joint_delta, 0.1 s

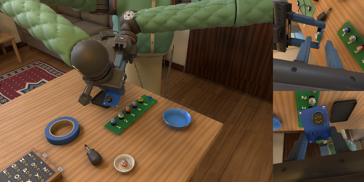R joints 114 31 -118 91 -38 90 63, 739 -96 152, -55 14 -82, -26 -97 1, 49. L joints 103 27 -98 127 -138 80 4, 696 -87 180, 79 -21 -58, -56 15 -82, 30. Torso joints 517. Camera 1310 -2 556, -81 -3 -58, -3 100 -1

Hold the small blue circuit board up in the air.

R500500500500500500500490 L486497493477484483491500
